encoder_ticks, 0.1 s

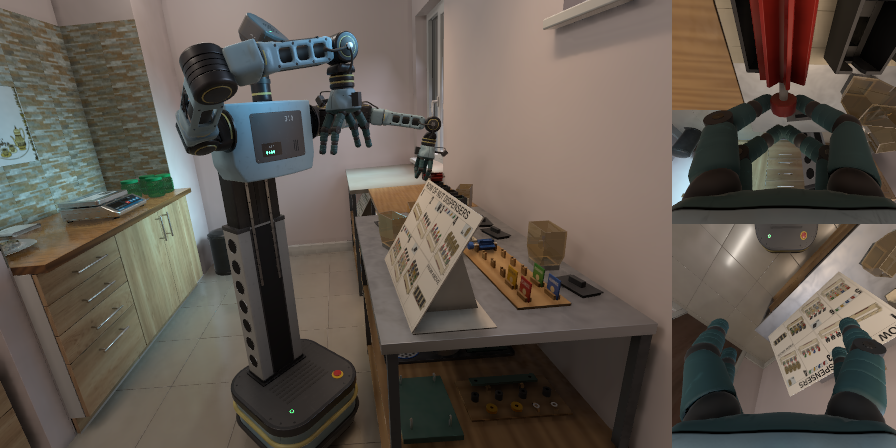R joints 116 20 -91 95 115 -96 -14, 411 -18 410, 0 0 -100, 0 100 0, 112, tips 19 -66 131, 19 66 131, -19 66 131, -19 -66 131. L joints 82 107 -96 75 -81 91 -78, 220 654 193, -16 -17 -97, 70 -71 0, 17, tips 19 16 130, 19 -17 130, -19 -5 127, -19 5 127. Torso joints 759. Base. Camera 1021 -686 494, -68 67 -30, 72 69 -9
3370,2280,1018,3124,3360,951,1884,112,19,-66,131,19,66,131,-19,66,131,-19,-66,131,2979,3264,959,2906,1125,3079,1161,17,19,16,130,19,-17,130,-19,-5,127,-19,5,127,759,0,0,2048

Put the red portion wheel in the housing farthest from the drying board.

3370,2280,1018,3123,3360,950,1883,112,19,-66,131,19,66,131,-19,66,131,-19,-66,131,2989,3271,944,2895,1119,3075,1144,3,19,0,123,19,10,117,-19,9,119,-19,-9,118,759,0,0,2048
